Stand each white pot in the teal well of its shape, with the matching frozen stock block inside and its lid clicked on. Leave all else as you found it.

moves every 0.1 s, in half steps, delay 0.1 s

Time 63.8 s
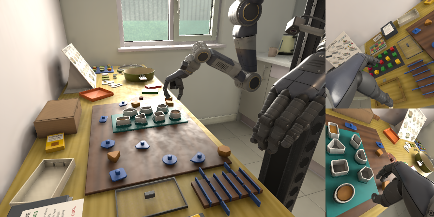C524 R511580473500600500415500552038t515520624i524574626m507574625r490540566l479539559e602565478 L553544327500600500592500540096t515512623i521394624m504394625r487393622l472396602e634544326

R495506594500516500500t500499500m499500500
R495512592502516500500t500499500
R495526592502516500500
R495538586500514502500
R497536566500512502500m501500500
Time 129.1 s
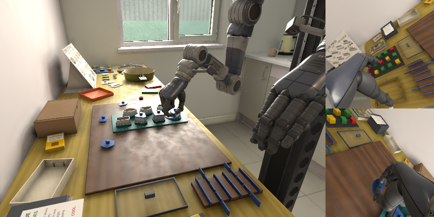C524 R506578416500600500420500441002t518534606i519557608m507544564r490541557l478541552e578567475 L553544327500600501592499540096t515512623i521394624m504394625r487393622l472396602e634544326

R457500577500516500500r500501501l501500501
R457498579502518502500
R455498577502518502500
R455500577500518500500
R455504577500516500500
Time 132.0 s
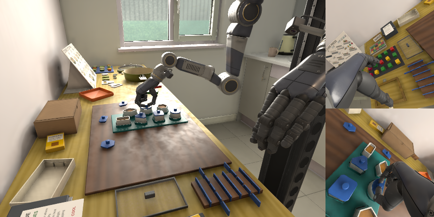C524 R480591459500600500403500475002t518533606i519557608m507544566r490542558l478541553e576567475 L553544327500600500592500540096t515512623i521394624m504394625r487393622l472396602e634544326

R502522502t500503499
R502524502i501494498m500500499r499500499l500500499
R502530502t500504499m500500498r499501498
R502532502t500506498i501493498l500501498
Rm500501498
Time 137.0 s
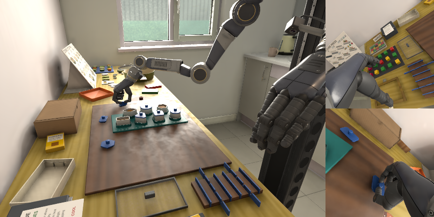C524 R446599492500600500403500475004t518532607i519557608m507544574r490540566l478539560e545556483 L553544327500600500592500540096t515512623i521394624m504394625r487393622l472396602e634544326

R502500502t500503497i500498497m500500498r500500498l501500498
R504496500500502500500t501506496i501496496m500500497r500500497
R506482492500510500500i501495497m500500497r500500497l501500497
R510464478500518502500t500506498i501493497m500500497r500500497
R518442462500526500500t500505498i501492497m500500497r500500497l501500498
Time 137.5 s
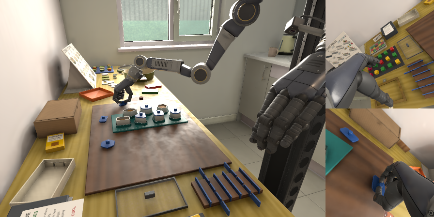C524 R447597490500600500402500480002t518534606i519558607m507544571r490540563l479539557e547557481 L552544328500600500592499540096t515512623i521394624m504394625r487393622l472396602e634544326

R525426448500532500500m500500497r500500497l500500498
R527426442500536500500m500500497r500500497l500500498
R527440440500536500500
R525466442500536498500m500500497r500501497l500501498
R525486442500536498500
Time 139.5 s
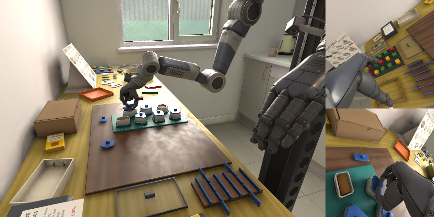C524 R462589454500600500416500555003t518534606i518557608m507545562r490543556l478542551e555561466 L553544327500600500592499540096t515512623i521394624m504394625r487393622l472396602e634544326

R502516502
R502516502
R504518502
R504522502
R502528502
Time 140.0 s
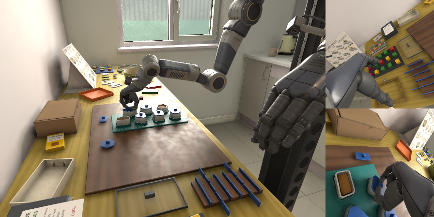C524 R462591454499600500416499555003t518534606i518558608m507545562r490543556l478542551e556561466 L553544327500600500592500540096t515512623i521394624m504394625r487393622l472396602e634544326

R502532502
R502532502
hold
R502522502
R502510502
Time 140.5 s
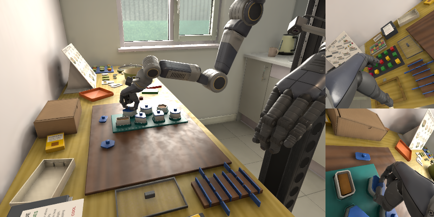C524 R462591454498600500416498555003t518534605i518558607m507545562r490543556l478542551e556561466 L553544327500600501592500540096t515512623i521394624m504394625r487393622l472396602e634544326

R504500502
R504492502
R504490502
R504488502
hold
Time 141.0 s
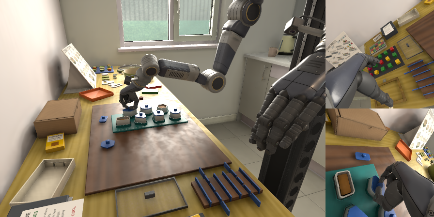C524 R462590454500600500416500555003t518533606i518557608m507545562r490543556l478542551e556561466 L552544327500600500592499540096t515512623i521394624m504394625r487393622l472396602e634544326

hold
hold
hold
R502502500t500503498i501496498
R502506500t500499500i500499500
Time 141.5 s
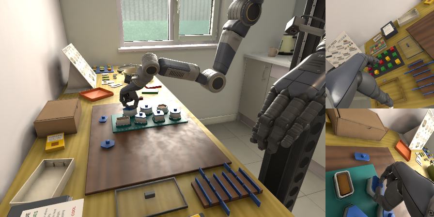C524 R462590454500600500416500555003t518533606i518557608m507545562r490543556l478542551e556561466 L553544327500600500592499540096t515512623i521394624m504394625r487393622l472396602e634544326

R502506500t500498500i500501500
Rt500497501i500503500
R502500502t500496501i499504499
R502498502t500494501i499508499m500499503r500499502l500500502
R500486502t500497499m500499506r500497503l500499504
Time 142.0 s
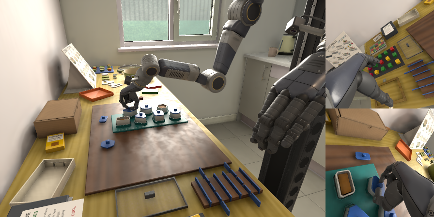C524 R462591454500600500416500554009t518529607i518561608m507545562r490543556l478542551e556561466 L553544327500600500592499540096t515512623i521394624m504394625r487393622l472396602e634544326

R496472502m500500507r500499505
R480464498500496500500m500500506r500499503l501498505
R460466493500494500500t499501500m500500505r500501504
R436488487500492500500m499499504r500500504l501499503
R418512485500490500500
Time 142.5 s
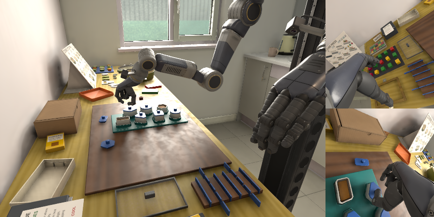C524 R455584453500600500415500552013t517527606i517567607m507544572r490541562l478539558e547556463 L553544327500600500592500540096t515512623i521394624m504394625r487393622l472396602e634544326

R412534485500490500500r500500502l500500501
R416546485500490502500m500500501r500500502
R436540487500492502500
R460526493500494502500r500499501
R482512498
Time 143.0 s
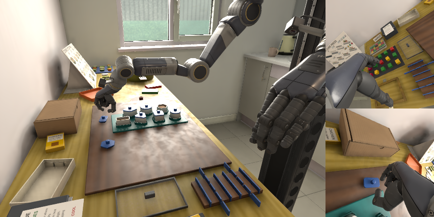C524 R434593448501600500410501544012t517528607i517567607m506543574r490541566l478539559e533545461 L552544327500600500592499540096t515512623i521394624m504394625r487393622l472396602e634544326

hold
hold
R502500500
hold
hold
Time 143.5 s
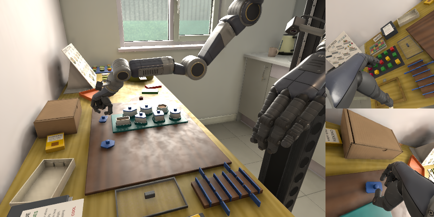C524 R433594448500600500410500544012t517528607i517567608m506543574r490540566l478539559e532545461 L553544327500600500592500540096t515512623i521394624m504394625r487393622l472396602e634544326

R502510502
R502520502t500504500i500496500
R500522502t500505500i500495500
R500518502
R502512502i501495500
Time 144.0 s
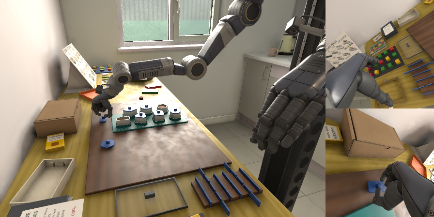C524 R433598448500600501410500544007t517531607i518563608m506543574r490540566l478539559e532545461 L553544327500600500592499540096t515512623i521394624m504394625r487393622l472396602e634544326

R502506502i501495500
R502502502t501501500i501495500
Rt500502500i500495500
R502498500t501499499i500499499
R504492500500498500500t500502498i500498498m500500499r500500499l501500499
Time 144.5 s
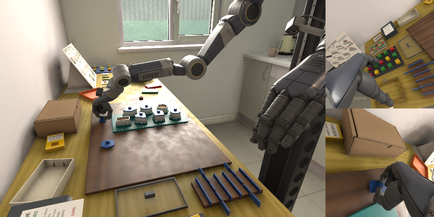C524 R433600448500600501410500544003t517533607i518558608m506543574r490540566l478539559e532544461 L553544327500600500592500540096t515512623i521394624m504394625r487393622l472396602e634544326

R506478500500490500500t501505497i501495497m500500497r500500497l501500497
R510462498498480500500t500507497
R516440494498472500500i501493497m500500497r500500497l501500497
R520422492500466500500t500507497m500500497r500500497l501501498
R520430490500462500500m500500497l501501498
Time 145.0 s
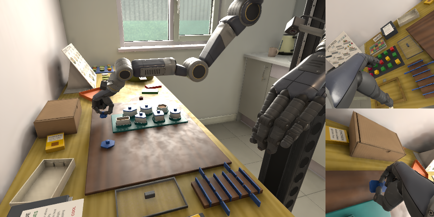C524 R435589447500600500404500528002t517534606i518558608m506543571r490540562l479539556e536548463 L553544327500600500592499540096t515512623i521394624m504394625r487393622l472396602e634544326

R520452490500462500500m500500497r500500497l500500498
R520476492500462500500
R520492490500462500500t500504498i501495497m500500497r500501497l500500498
R522500490500462500500t500502499i501496498m500500497
R520498490500462500500m500501498l500501499
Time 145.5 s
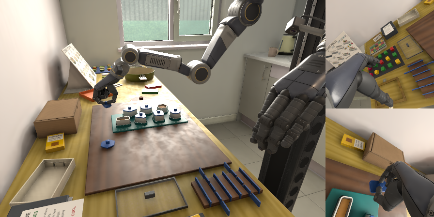C524 R440581443500600501400500492002t517534606i518558608m506543566r490541558l479540553e539552466 L553544327500600500592499540096t515512623i521394624m504394625r487393622l472396602e634544326

R520498490500462498500r499501500l500501500
R522500490500462500500m500501501
R522500490498462500500
R522500490498462500500t500503499
R520498490500462500500
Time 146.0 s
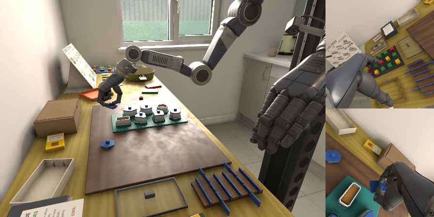C524 R445581440500600500410500457003t517534606i519558608m506545565r490542558l478541553e540553469 L553544327500600500592499540096t515512623i521394624m504394625r487393622l472396602e634544326

R520498490500462500500r500501500
R520498490500462500500m500500499
R522500492500462498500r500501499
R522500492500462498500i500495497
R520498490498462500500t500504498m500500499l500501499
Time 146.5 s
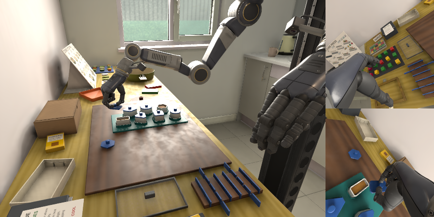C524 R451581437500600501431500428003t517534606i519558608m506545565r490542558l478541553e539552471 L553544327500600500592499540096t515512623i521394624m504394625r487393622l472396602e634544326

R520498490498462500500i501494497r500500499
R522500490500464500500m500500499
R522508490500464500500m500500499
R520518490500464500500
R516526492500468500500
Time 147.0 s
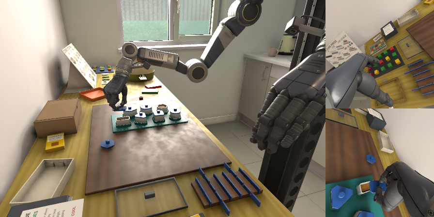C524 R456582434500600500460500408003t517534606i518558608m506545563r490542557l478542552e536550472 L553544327500600500592499540096t515512623i521394624m504394625r487393622l472396602e634544326

R512526494500474500500
R506516498
hold
hold
R502498502500500500500
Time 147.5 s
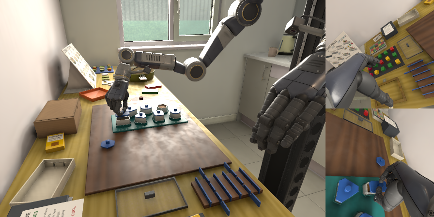C524 R458587433500600500474500403003t517534606i518558608m506545563r490542557l478542552e535549472 L553544327500600500592499540096t515512623i521394624m504394625r487393622l472396602e634544326

R502500502
R504508500
R504514500500502500500
R504516500
R502514500
R502514500
